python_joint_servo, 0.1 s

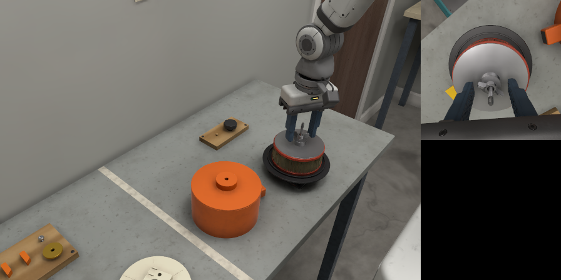R joints 8 23 130 0 27 -158, 449 -54 118, 1 0 -100, 51 86 0, 46. Torso joints 589. Base. Camera 126 614 632, 53 -59 -60, -74 -68 1
arm.servo_j([0.139, 0.396, 2.274, 0.001, 0.463, -2.751])
arm.gripper.move(0.046)
torso.move(0.589)
base.move(0.000, 0.000, 0.000)

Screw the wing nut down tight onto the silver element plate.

arm.servo_j([0.139, 0.397, 2.274, 0.004, 0.463, -2.967])
arm.gripper.move(0.008)
